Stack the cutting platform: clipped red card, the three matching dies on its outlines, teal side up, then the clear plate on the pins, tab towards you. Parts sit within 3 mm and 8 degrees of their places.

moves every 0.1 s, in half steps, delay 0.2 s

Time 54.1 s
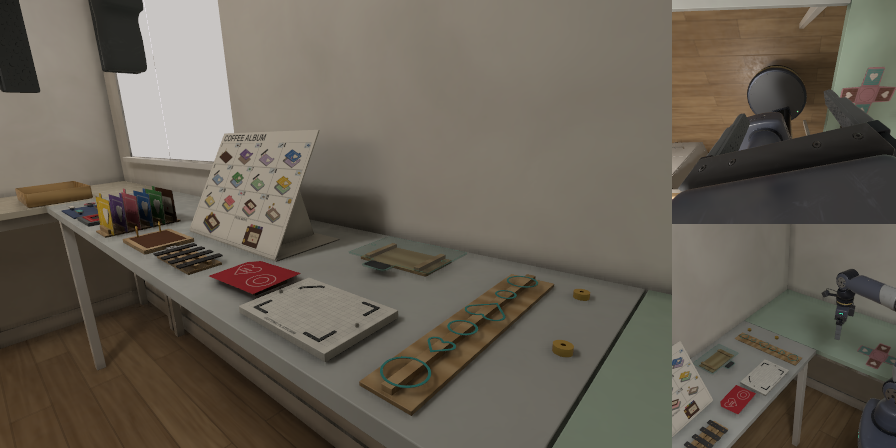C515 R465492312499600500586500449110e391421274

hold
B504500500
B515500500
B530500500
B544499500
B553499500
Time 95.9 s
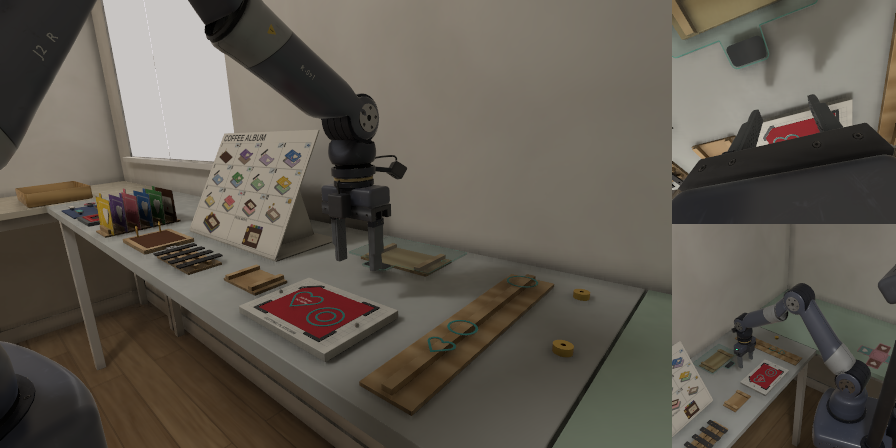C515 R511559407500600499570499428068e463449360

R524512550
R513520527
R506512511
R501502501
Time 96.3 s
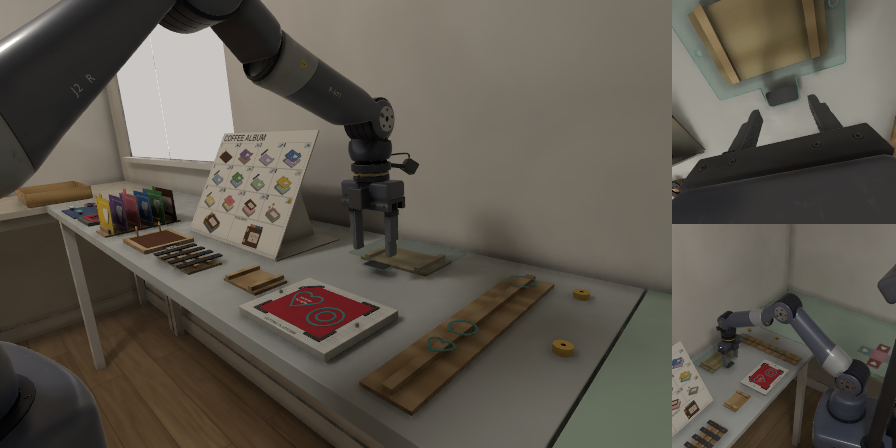C515 R519561423499600499570499428068e468462370

hold
hold
hold
hold
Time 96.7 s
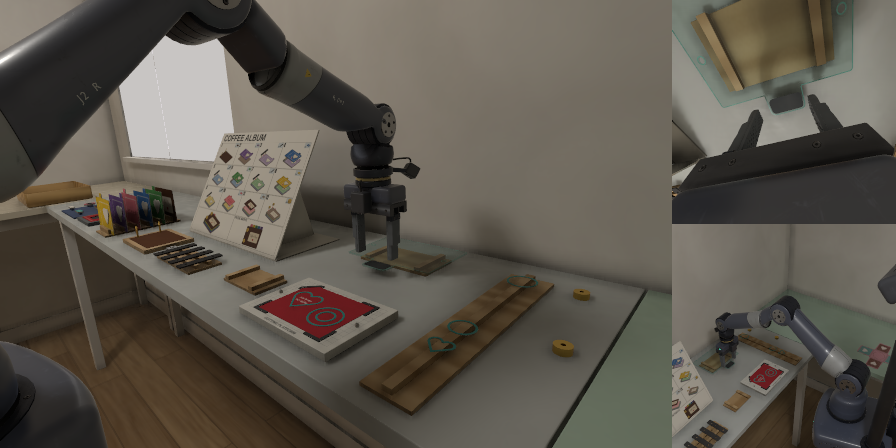C515 R520563424500600499570500428068e469463370

hold
R501510499501500501495
R503522497
R504528496
R503522497
R500514497
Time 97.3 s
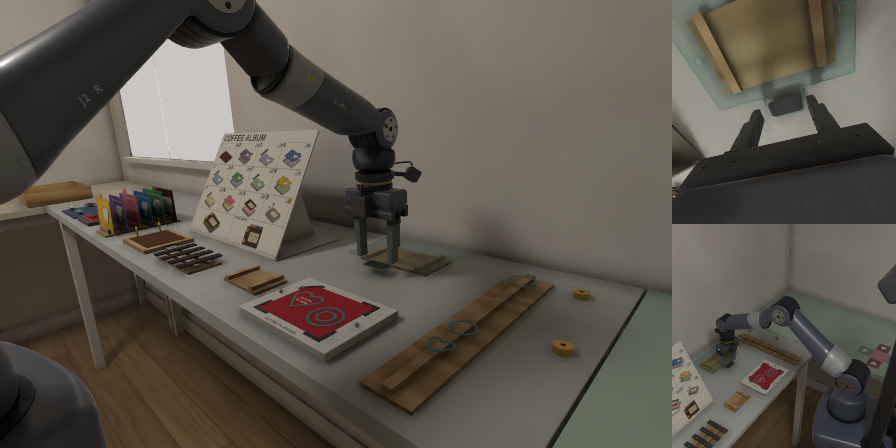C515 R520566424499600500570500428063e470465371

R499506499
hold
hold
R499498499501500499492
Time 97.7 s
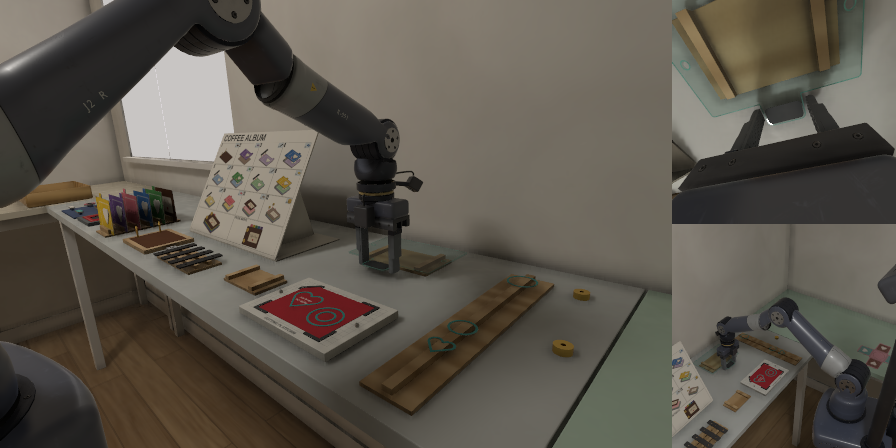C515 R520569424499600500570500428063e471466371

hold
R500498500500500500492
hold
R499498499500500500492
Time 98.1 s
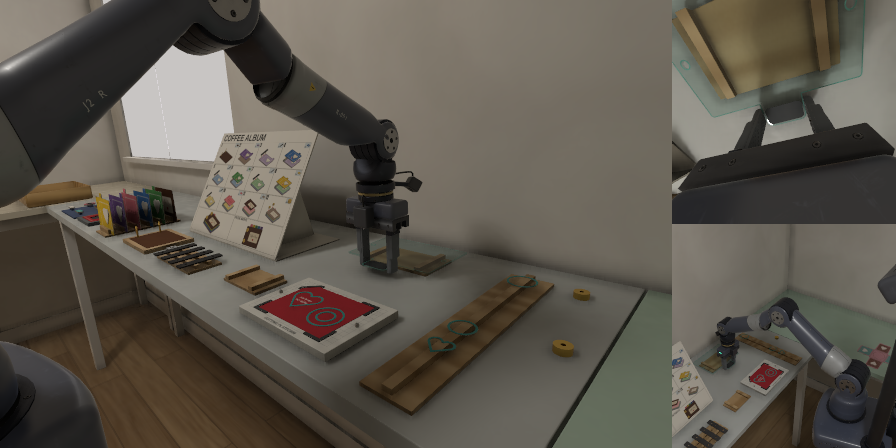C515 R520569424500600500570500428056e470466371

hold
hold
hold
R500480497
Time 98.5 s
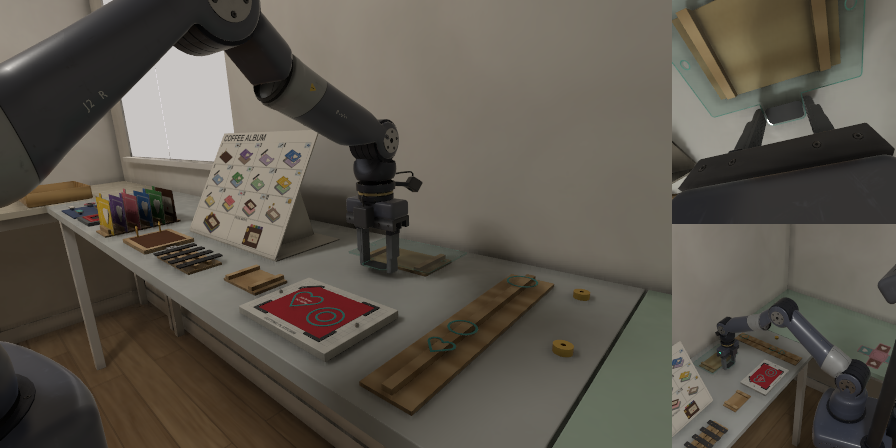C515 R520569424499600500570500428056e470466371

R494464492
R477458470
R457462443
R443476424
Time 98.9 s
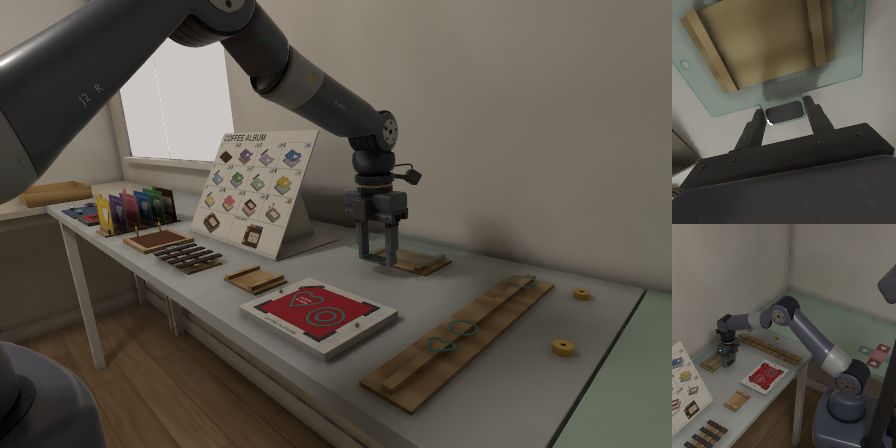C515 R518563421499600500570500428056e468460369

R435492417
R434498416
R433498414
R430498411
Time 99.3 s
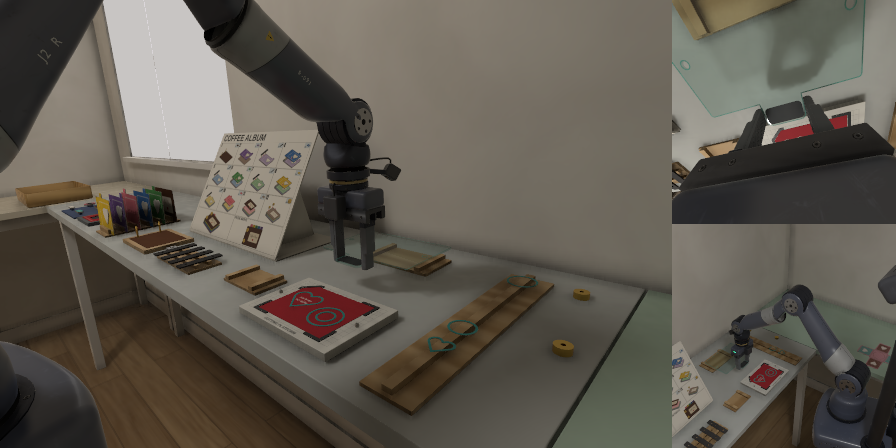C515 R507560406500600500570500428056e462448361

R433500414
R434500413
R434500416497500500500
R437502418
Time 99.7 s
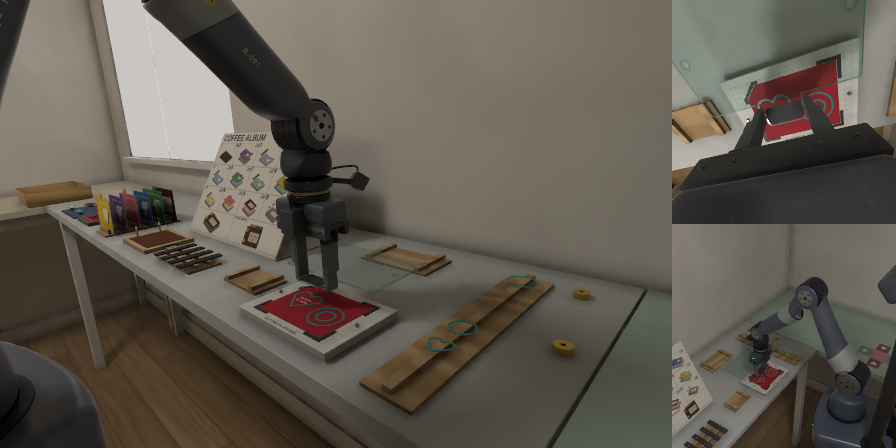C515 R490560385500600500570500428056e452435348

R444508428
R463518452
R481524476
R494518492
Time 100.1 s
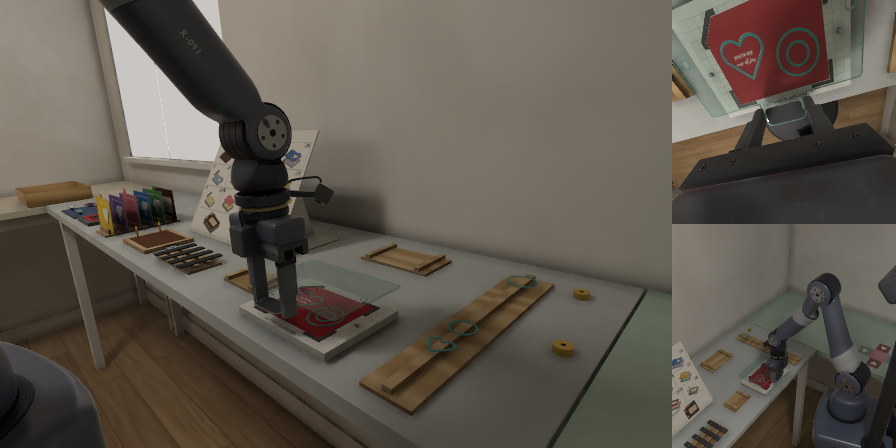C515 R478562370500600499570500428056e447431342

hold
hold
hold
hold
hold
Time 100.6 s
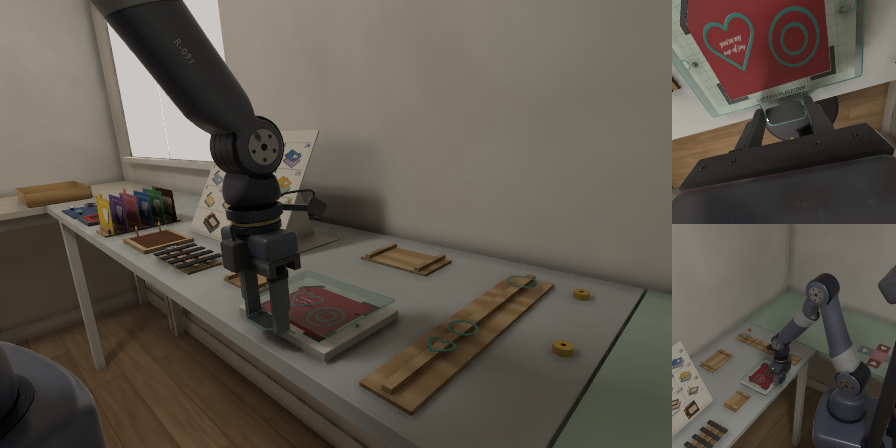C515 R477565369499600499570500428056e448431343

hold
R499506499
R497514497
R497514497501500499500
R500508497
R501504499
R500502500501500501510
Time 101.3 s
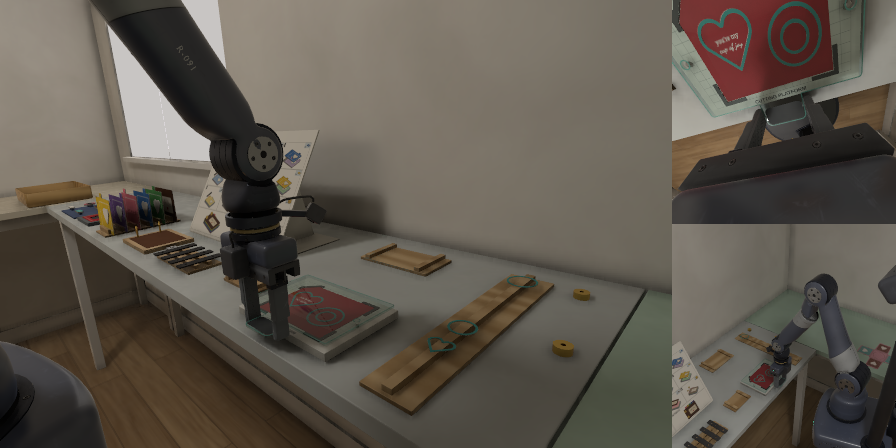C515 R477567369500600499570500428056e449432344

hold
hold
hold
hold
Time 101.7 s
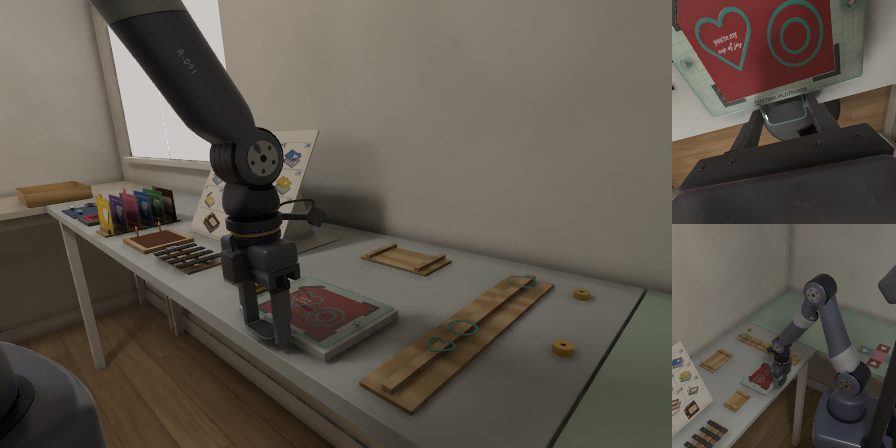C515 R477568369499600500570500428066e450433345

hold
R501486499
R501472499501500499540
R499450499501500499540
R499434499500500500540
R499426499
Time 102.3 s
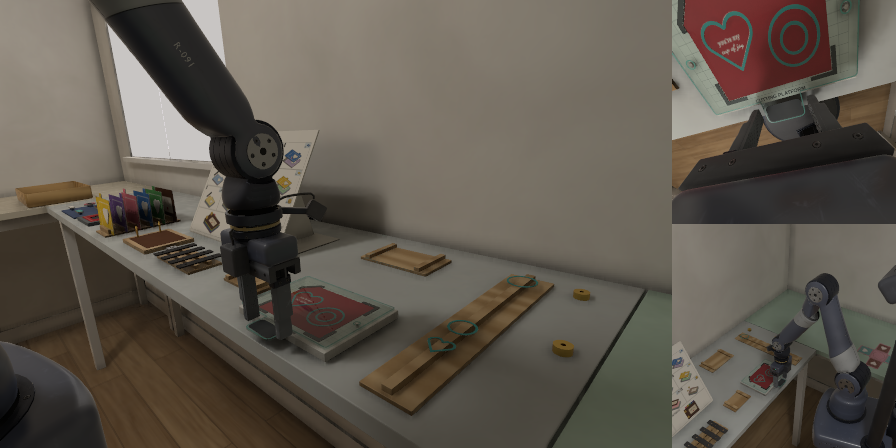C515 R477564369500600500570500428074e446430341

R499430499
R499444499
R501464499
R501482499
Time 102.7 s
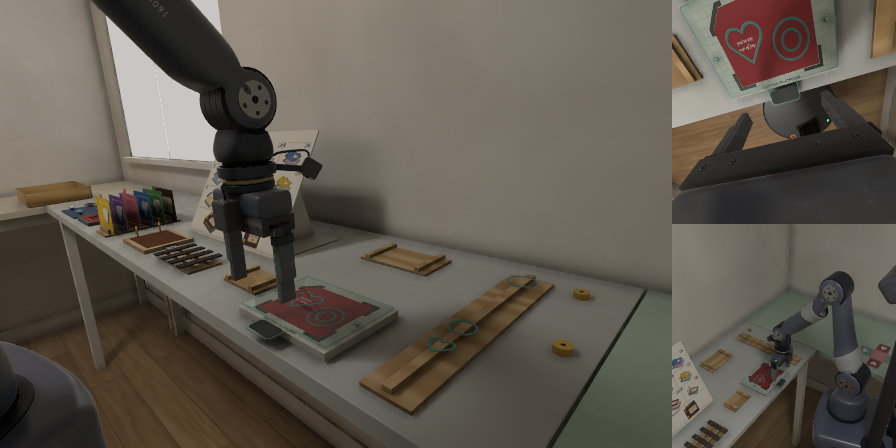C515 R477549369500600500570500428109e436425332

hold
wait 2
R500500500
hold
R500502500
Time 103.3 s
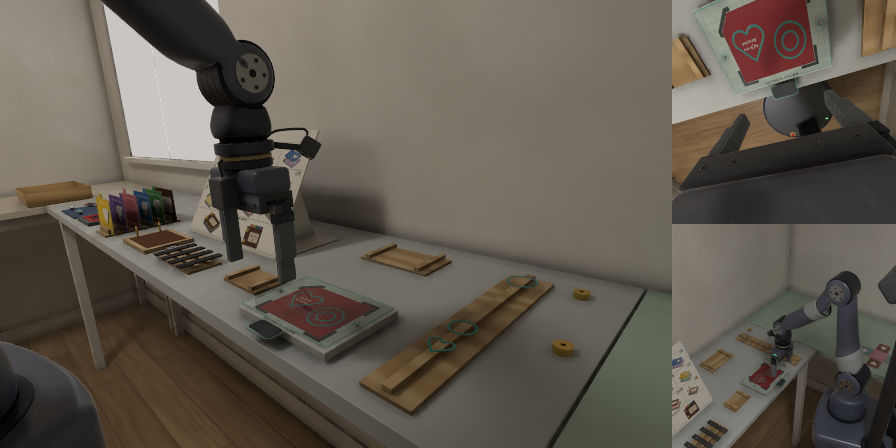C515 R477545369500600500570500428110e434424330

hold
R500500500
hold
hold
hold
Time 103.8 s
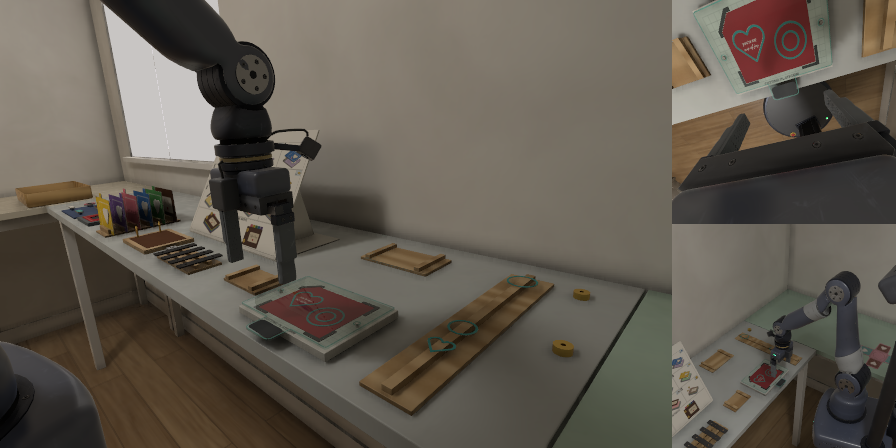C515 R477546369500600500570500428110e435424331

hold
hold
hold
hold
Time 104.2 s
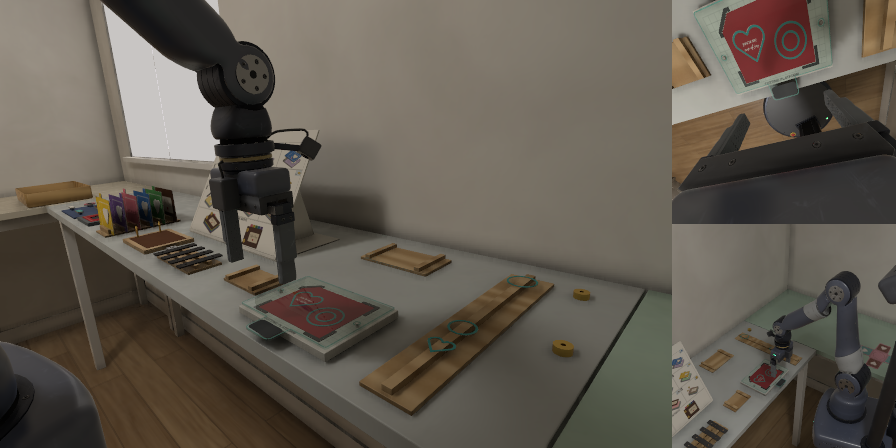C515 R477546369500600500570500428110e435424331

hold
hold
hold
hold
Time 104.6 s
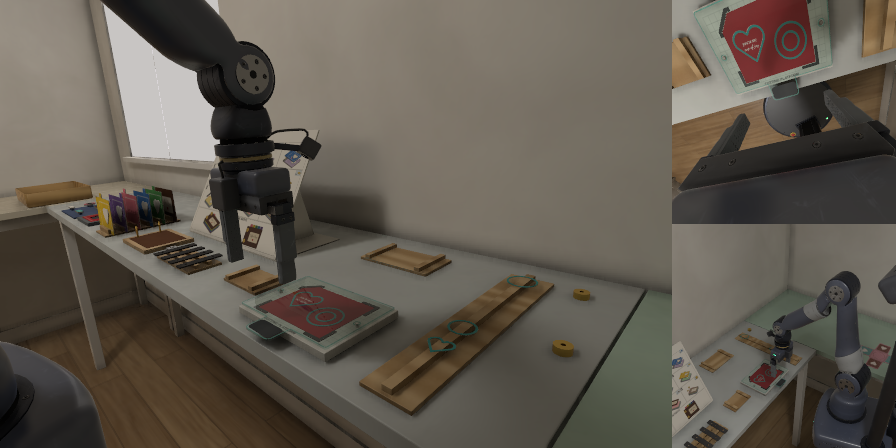C515 R477546369500600500570500428110e435424331

done
